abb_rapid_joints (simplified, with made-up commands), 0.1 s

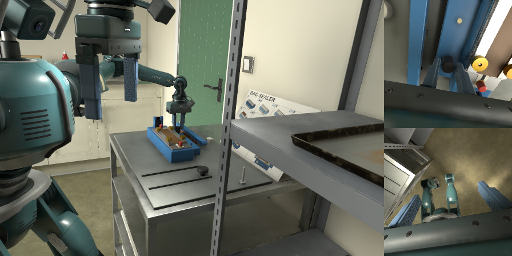R joints 152 35 -120 97 -42 97 -129, 379 -173 383, 0 0 -100, 0 -100 0, 110. L joints 53 104 -67 90 -81 78 -64, 285 623 85, -1 0 -100, -77 -64 1, 30. Torso joints 360. Base. Camera 577 -549 481, -18 93 -31, 98 21 5
T_ROB_R: MoveAbsJ [151.9,35.5,-120.1,97.2,-41.9,96.6,-129.0], v10, fine, tool0;
T_ROB_R: g_MoveTo 110.0;
T_ROB_L: MoveAbsJ [53.3,104.5,-67.3,89.7,-81.0,77.7,-64.5], v10, fine, tool0;
T_ROB_L: g_MoveTo 29.7;
Set_torso [360.0];
Set_base [0.0,0.0,0.0];

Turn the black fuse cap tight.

T_ROB_L: MoveAbsJ [51.4,104.6,-65.8,89.8,-80.5,77.6,-36.5], v80, fine, tool0;
